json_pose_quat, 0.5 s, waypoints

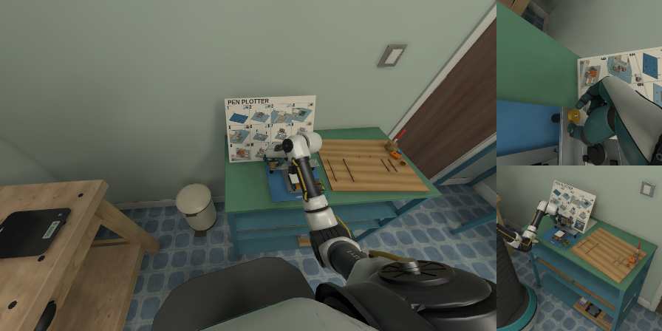R 540 -264 76, 22 -13 -97, 60 80 3, 15, tips 14 26 124, 15 69 125, 6 43 74, -10 40 66, -21 39 60. Base. Head -15 48. Camera 82 -24 655, 62 -17 -76, -26 -97 1
{"arm": {"position": [0.540, -0.264, 0.076], "rotation": [0.127, 0.315, 0.940, -0.028], "gripper": 0.015, "thumb": [0.014, 0.026, 0.124], "index": [0.015, 0.069, 0.125], "middle": [0.006, 0.043, 0.074], "ring": [-0.010, 0.040, 0.066], "little": [-0.021, 0.039, 0.060]}, "base": [0.000, 0.000, 0.000], "head": [-0.260, 0.837]}

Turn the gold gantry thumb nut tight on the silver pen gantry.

{"arm": {"rotation": [0.126, 0.305, 0.943, -0.024], "thumb": [0.015, 0.025, 0.125], "index": [0.015, 0.067, 0.125], "little": [-0.021, 0.039, 0.059]}, "base": [0.000, 0.000, 0.001]}
